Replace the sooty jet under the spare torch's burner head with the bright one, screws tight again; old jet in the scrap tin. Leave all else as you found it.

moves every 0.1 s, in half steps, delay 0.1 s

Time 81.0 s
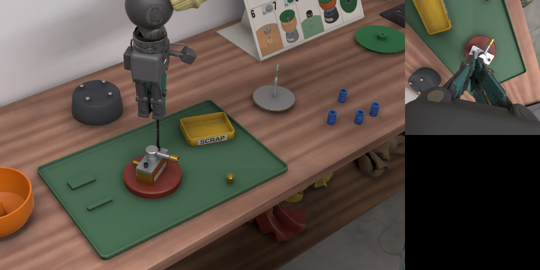C540 R479696510500600500457500410004e590601539

R508500507500612500500e503454462
R507498505500612500500e501452454
R508498503500612500500e499452451
R512498501500612500500
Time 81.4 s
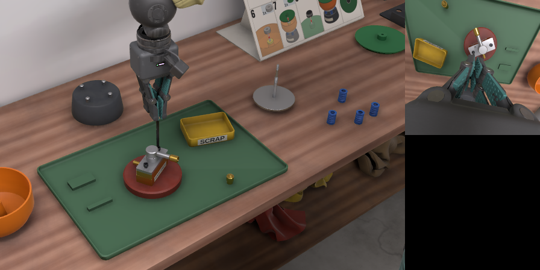C540 R480696511500600500404500473004e590591530

R512498501500612500500e498450440
R512498496500612500500e495454437
R512500496500610500500e491454430
R509500495500596500500e490462433
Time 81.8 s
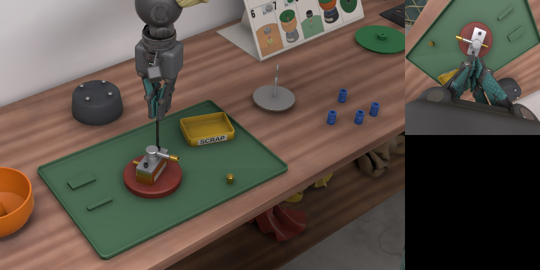C540 R483696511499600500416499554004e589580516

R506498495500574500500e490474446
R503500496502544499500e493486465
R502504499500518500500
R500508500500504500500
